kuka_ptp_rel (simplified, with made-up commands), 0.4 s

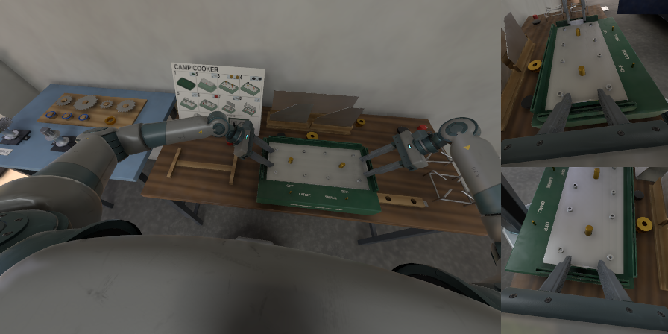R joints 22 56 -17 93 -90 92 -76, 527 -407 94, -2 52 -85, 100 3 0, 60. L joints 53 38 -77 110 -100 45 -29, 518 -21 93, 2 -75 -66, -100 -3 0, 60. Torso joints 783. Base. Head 8 60. Camera 122 7 691, 49 7 -87, 14 -99 0

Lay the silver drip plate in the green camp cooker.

R: PTP_REL {A1 -0.12, A2 -0.06, A3 0.04, A4 -0.12, A5 0.04, A6 -0.13, A7 -0.40}
R: GRIP(73.5)
L: PTP_REL {A1 0.11, A2 -0.06, A3 -0.02, A4 -0.13, A5 0.27, A6 0.21, A7 -0.10}
L: GRIP(75.3)
